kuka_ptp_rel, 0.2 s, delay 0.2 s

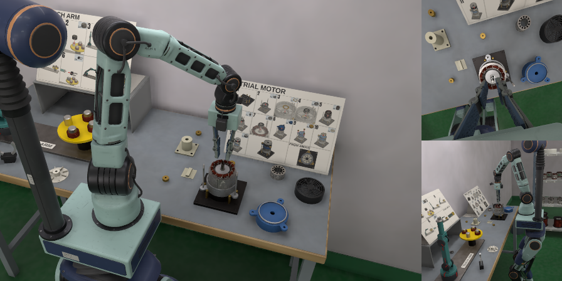R joints -14 13 -56 119 14 54 -50, 341 -229 199, 1 0 -100, 1 -100 0, 24. Torso joints 385. Base. Camera -639 -455 1057, 75 21 -63, 29 -96 3

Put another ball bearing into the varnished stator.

PTP_REL {A1 -6.01, A2 -3.71, A3 1.60, A4 1.80, A5 -3.83, A6 -0.32, A7 9.08}
GRIP(26.6)
